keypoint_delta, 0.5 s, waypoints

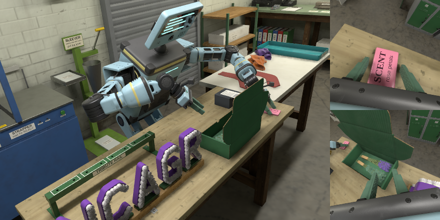R 118 584 1074, 73 69 0, -3 4 -100, 35. L 573 811 1425, 52 77 -38, -57 -2 -82, 75. Base. Camera 829, -4 47 88, 100 7 0

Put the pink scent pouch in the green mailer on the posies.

R500500500 L500500500503500505497500495 B500500500
